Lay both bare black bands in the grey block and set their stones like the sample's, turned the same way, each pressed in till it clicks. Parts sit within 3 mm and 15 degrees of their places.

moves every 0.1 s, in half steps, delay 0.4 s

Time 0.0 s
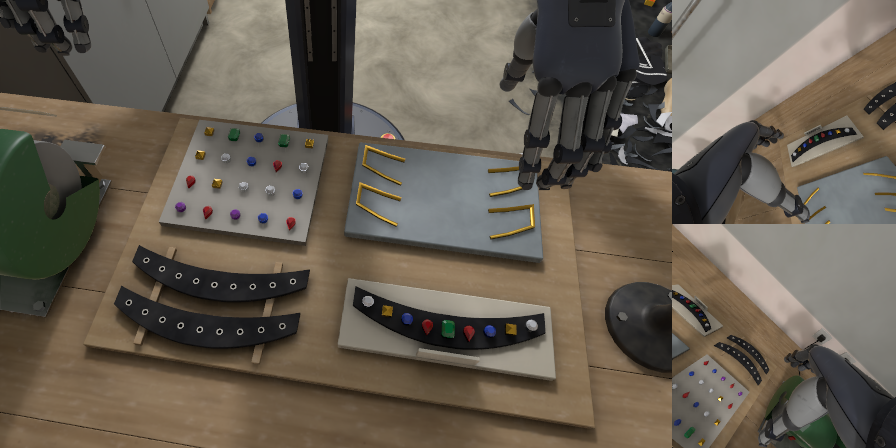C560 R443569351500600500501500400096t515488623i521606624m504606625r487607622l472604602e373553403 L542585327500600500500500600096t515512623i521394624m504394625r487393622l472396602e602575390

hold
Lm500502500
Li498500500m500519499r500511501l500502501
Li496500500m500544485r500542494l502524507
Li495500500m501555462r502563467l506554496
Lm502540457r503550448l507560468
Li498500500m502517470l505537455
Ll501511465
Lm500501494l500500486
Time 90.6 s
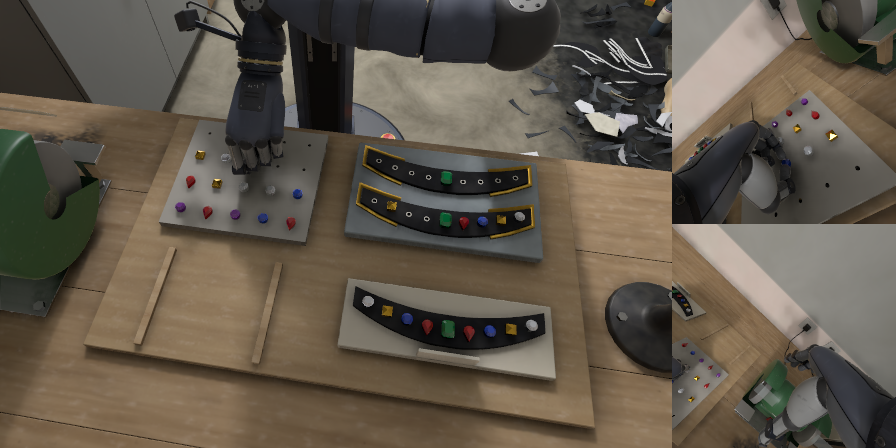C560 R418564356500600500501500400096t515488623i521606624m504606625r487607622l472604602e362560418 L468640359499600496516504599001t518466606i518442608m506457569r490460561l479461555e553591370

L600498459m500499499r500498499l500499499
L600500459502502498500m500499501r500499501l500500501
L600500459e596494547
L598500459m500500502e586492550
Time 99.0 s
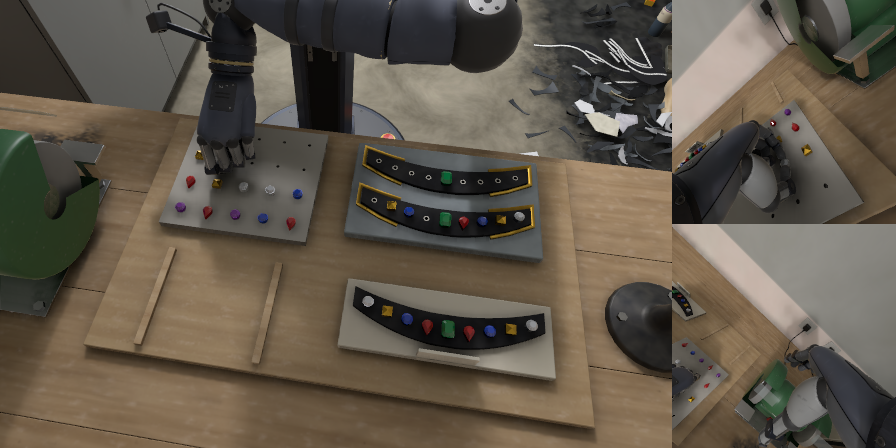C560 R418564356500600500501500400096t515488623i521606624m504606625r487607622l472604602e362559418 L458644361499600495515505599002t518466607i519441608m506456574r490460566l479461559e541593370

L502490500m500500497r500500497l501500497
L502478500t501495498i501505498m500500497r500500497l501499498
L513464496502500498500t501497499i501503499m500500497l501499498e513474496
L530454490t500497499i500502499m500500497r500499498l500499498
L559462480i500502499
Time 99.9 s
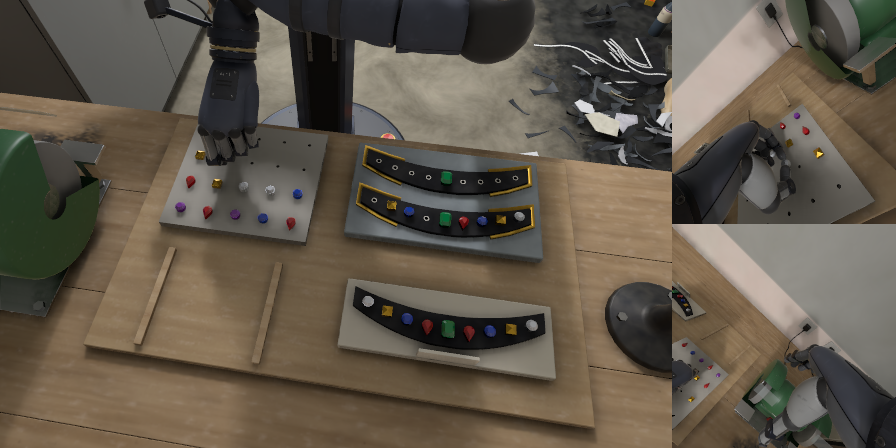C560 R418564356500600500501500400096t515488623i521606624m504606625r487607622l472604602e362559418 L462635359500600496516504599002t518466606i518442608m506456567r491459560l479460554e549588369

L597500467502502500500e604494534
L598500465
L595500467
L582504473
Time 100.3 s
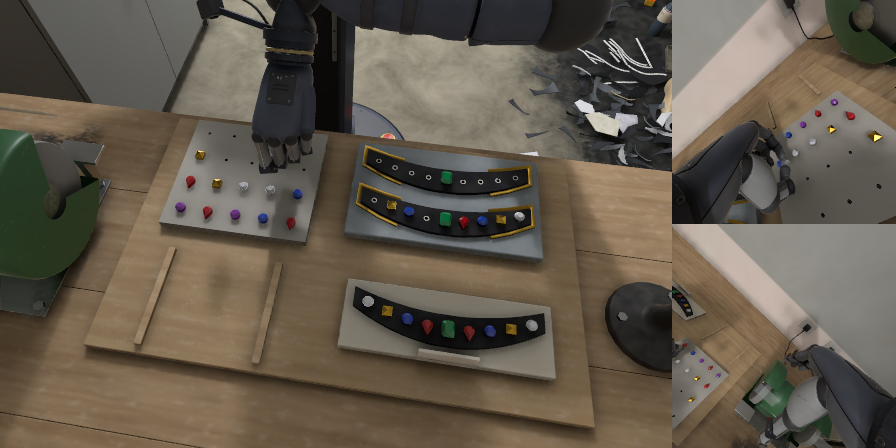C560 R418564356500600500501500400096t515488623i521606624m504606625r487607622l472604602e362559418 L484633352499600496516504599002t517466606i518442608m506456567r491459560l479459554e572586373

L563510478
L540512485
L519512493
L506510497
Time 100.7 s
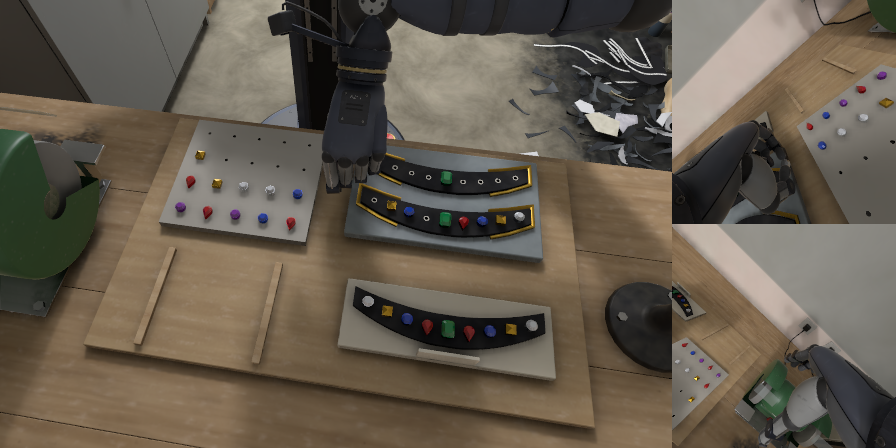C560 R418564356500600500501500400096t515488623i521606624m504606625r487607622l472604602e362560418 L503633345499600497516503599002t517466606i518442608m506456567r491459560l479459554e588586381

hold
hold
hold
hold
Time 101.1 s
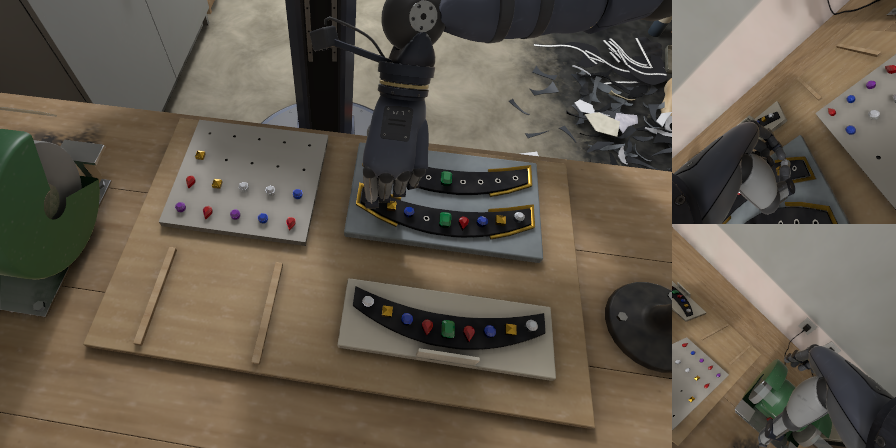C560 R418564356500600500501500400096t515488623i521606624m504606625r487607622l472604602e362560418 L513636342499600497516503599002t517466606i518442608m506456567r491459560l479459554e597588386

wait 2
L500510500500502500500
L500518502e498500500
L500518502e498502500
L500514500
L500512500
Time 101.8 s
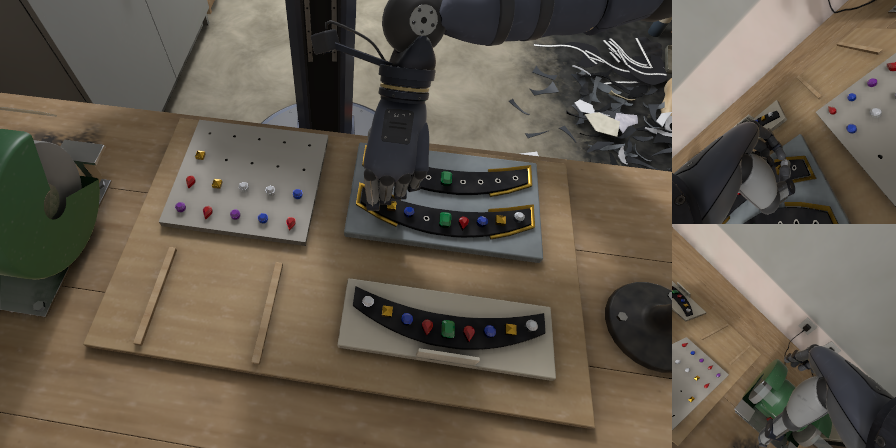C560 R418564356500600500501500400096t515488623i521606624m504606625r487607622l472604602e362560418 L513637341499600497517503598002t517466606i518442608m506456567r491459560l479459554e597588386

L500510500
L500506500
hold
hold
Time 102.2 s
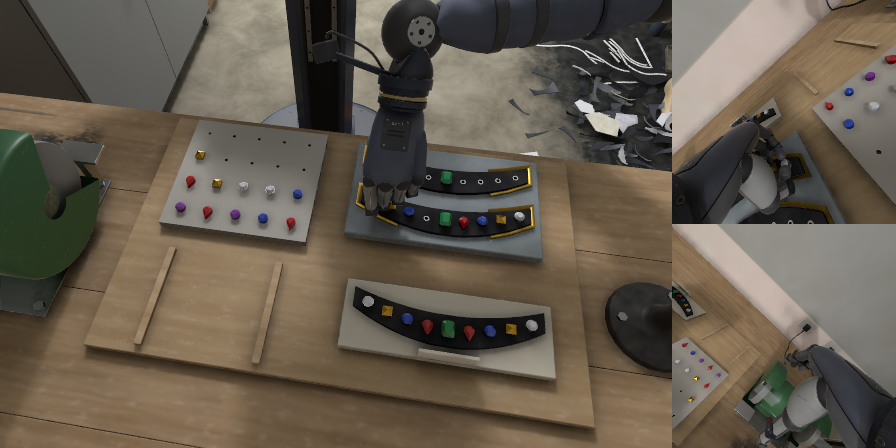C560 R418564356500600500501500400096t515488623i521606624m504606625r487607622l472604602e362559418 L513640341499600497517503598002t517466606i518442608m506456567r491459560l479459554e597588387

L500510500t501495498i501504498
L500516500t501494497i501505497m500499498r499499498l500500499
L502522500t501493497i501507497l500499498
L502526500t501492497i501508497m500500497r500499498
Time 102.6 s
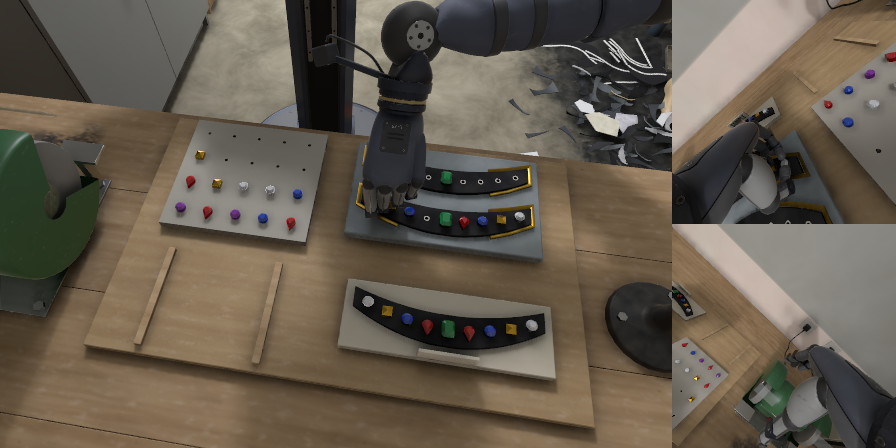C560 R418564356500600500501500400096t515488623i521606624m504606625r487607622l472604602e362559418 L513641341499600497517503598002t517466606i518442608m506456567r491459560l479459554e597589387

Lt502491497i502509497m500500498r500499498
L500524498502500498500t501490496i502511495l500500499
Lt501488496i502512495m500499499
Lt502488495i502512494
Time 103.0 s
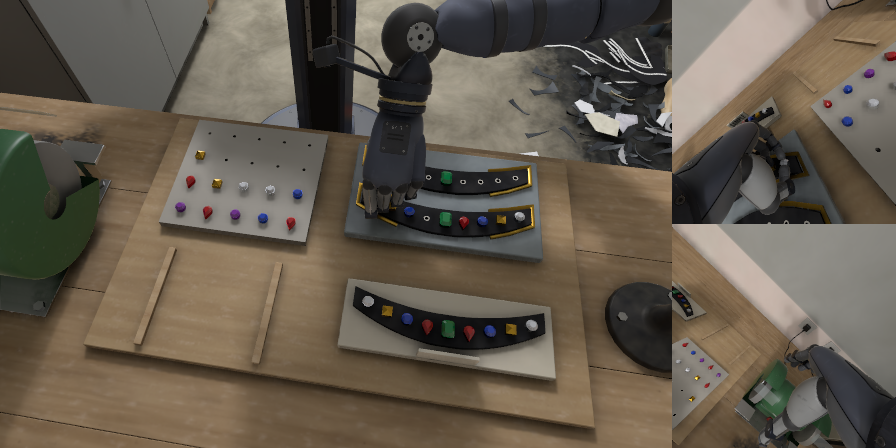C560 R418563356500600500501500400096t515488623i521606624m504606625r487607622l472604602e362559418 L513642342499600496517504598002t517466605i518441607m506455565r490458558l478459552e597590387

L502522498
L502512498
L500502500t501491497i501509496
L500500500t500497499i500503499
Lt500501500i500499500
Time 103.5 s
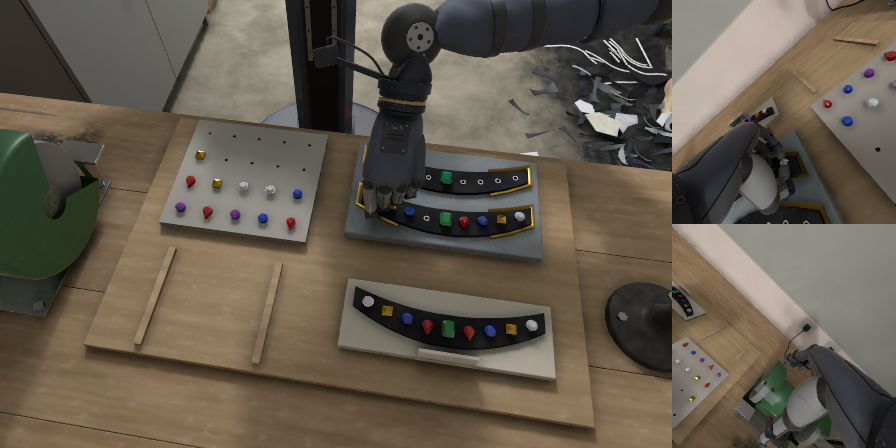C560 R418563356500600500501500400096t515488623i521606624m504606625r487607622l472604602e362560418 L513642342499600495517505598003t517466605i519441607m506455563r490457556l478459551e597590387

Lt500502500i500498500
Lt500503501i500497500
Lt500502500
Li500498500m500501503r500501502l500501501
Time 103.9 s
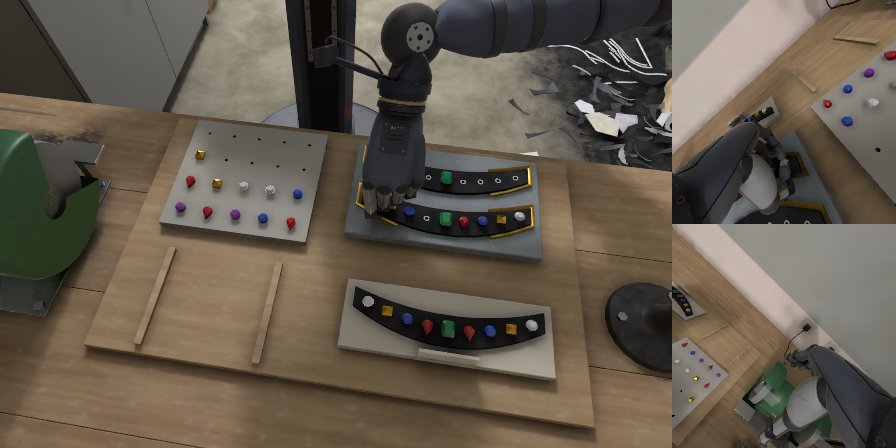C560 R418564356500600500501500400096t515488623i521606624m504606625r487607622l472604602e362560418 L513642342499600497517503598003t517466605i518441607m506455563r490457556l478459551e597590387

L500498500m500502507r500503503l501503503
L500496500t500501500i499499500m500502507r500502506l501502505
L500490500t500501501m500500506r500500504
L498482502m500500504r500500503
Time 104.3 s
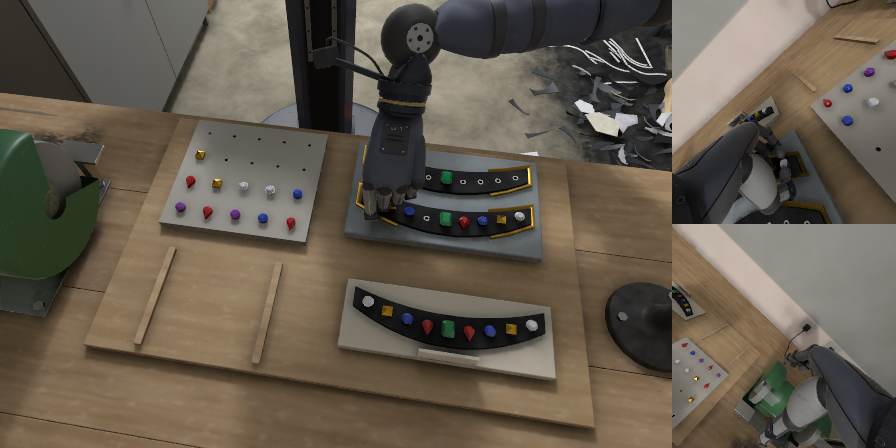C560 R418564356500600500501500400096t515488623i521606624m504606625r487607622l472604602e362559418 L513642342499600497517503598007t517469605i518438607m506455564r490458557l478459551e597590387

L483470506r500500502l500500502
L464462511t500499500m500500502r500500504l500500503e473478478
L437470520t501497499i501503499r500500502e445480462
L416482527t500498500i500502500r500500502
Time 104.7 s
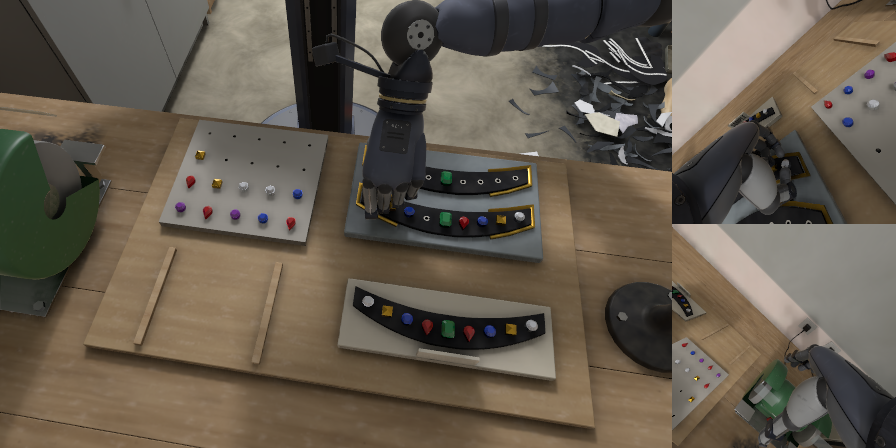C560 R418564356500600500501500400096t515488623i521606624m504606625r487607622l472604602e362559418 L513640342499600497517503598007t517469606i518437607m506457572r490459562l479461556e597589387

L405494531t501496499i501504499r500500499
L403496531498498500500t500500501i500500501r500500501
L405500531t500498499i500503499r500500499e402500464
L403500531t500501501i500499501r500500501e399498472
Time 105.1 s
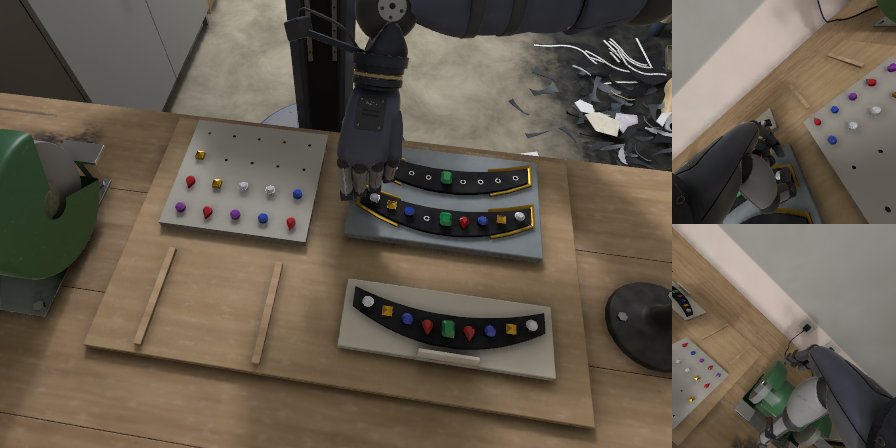C560 R418564356500600500500500400096t515488623i521606624m504606625r487607622l472604602e362560418 L500633346500600497517503598004t518467606i518439607m507457574r490460565l478461559e586586379

L403500531i500499501e398504480
L403502531e395504488
L405502531e400504494
L409502530e405502501
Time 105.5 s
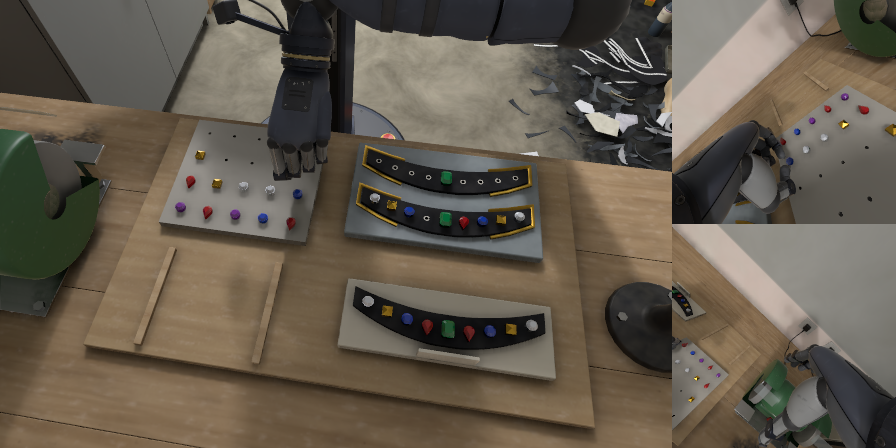C560 R418564356500600500501500400096t515488623i521606624m504606625r487607622l472604602e362559418 L478633353500600496517504599002t518466606i518441607m507457574r490460565l479461559e563586371

L424508526e416506507
L440512522498498502500e438506508
L464514513
L483514504
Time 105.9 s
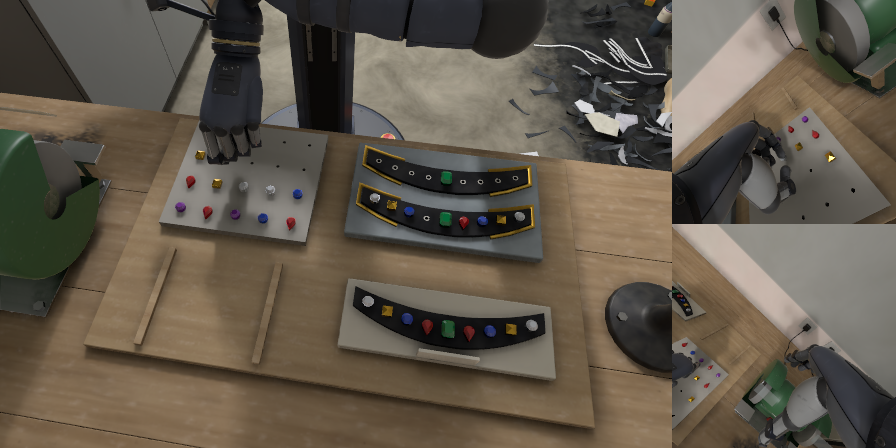C560 R418564356500600500501500400096t515488623i521606624m504606625r487607622l472604602e362559418 L457633359500600496516504599003t518467607i518439608m507457574r490460566l479461559e541587370

L496510501
L500504500
hold
hold
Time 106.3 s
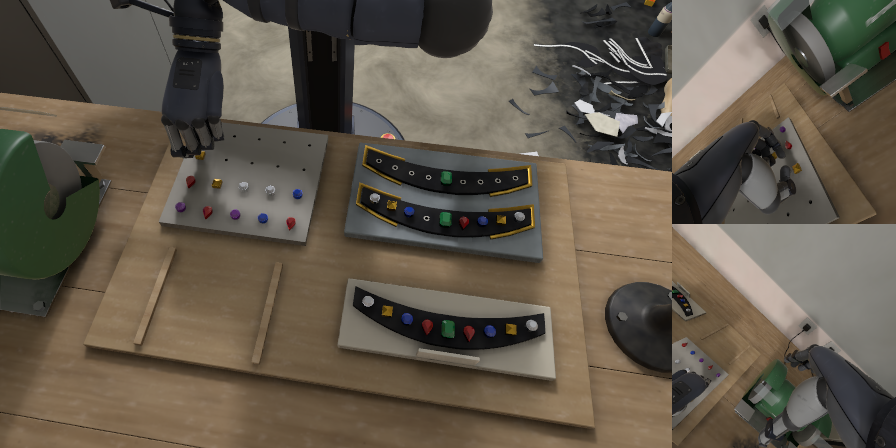C560 R418564356500600500501500400096t515488623i521606624m504606625r487607622l472604602e362559418 L448636362500600495515505599003t518467607i518439608m507457574r490460566l479461559e531589371

hold
L500512500500504500500
L500526500502508500500
L502528498
L502522500
L500516500
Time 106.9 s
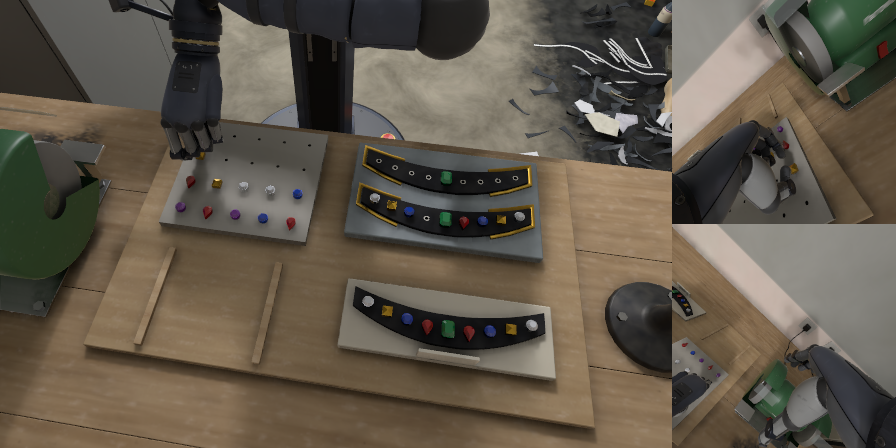C560 R418564356500600500501500400096t515488623i521606624m504606625r487607622l472604602e362559418 L447637362499600495516505599003t518467607i518439608m507457574r490460566l479461559e531589371

L500510500e500514502
Le502516502
hold
hold
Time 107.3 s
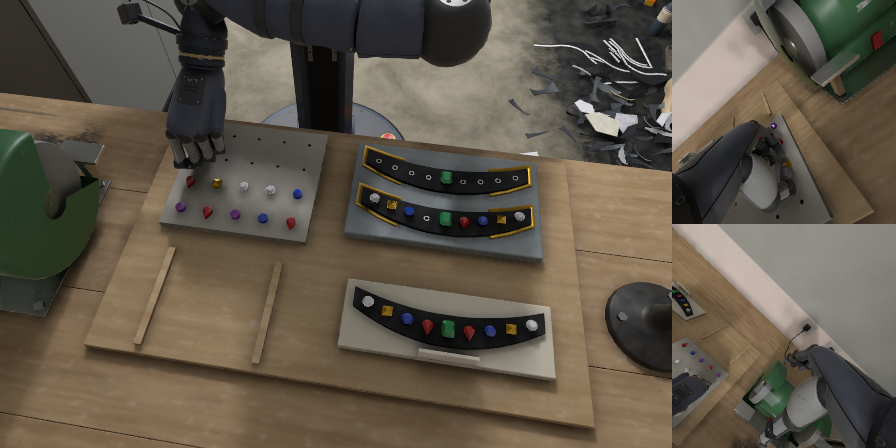C560 R418564356500600500501500400096t515488623i521606624m504606625r487607622l472604602e362559418 L448643362499600496519504598003t518467607i518439608m507457574r490460566l479461559e532592371

Lt500496500i500505500
Lt499495500
Lt500498500i501506500
L500500500t500500499i500501499
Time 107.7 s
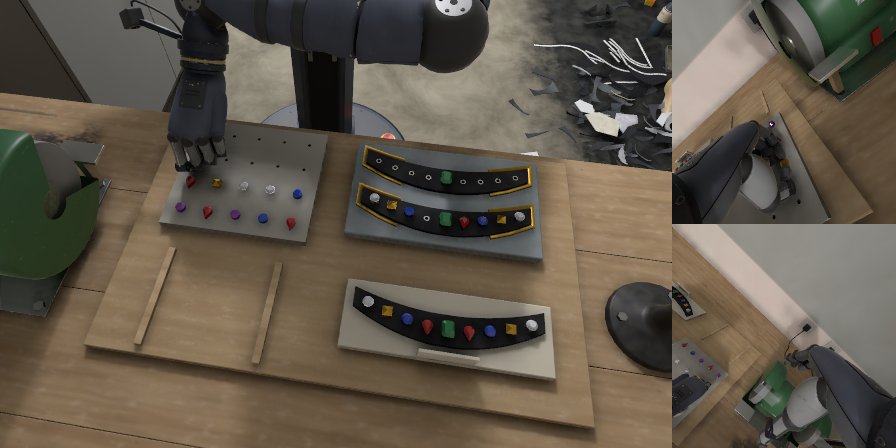C560 R418564356500600500501500400096t515488623i521606624m504606625r487607622l472604602e362559418 L448644362499600496519504598003t518467607i518439608m507457574r490460566l479461559e532594372

Lt501497497i501503497m500500499r500500498l500500499
Lt501496497i501503497m500500497r500500497l501500497
L500498500r500500497
L500490500t500495498i500505498m500500497r500500497l501499497
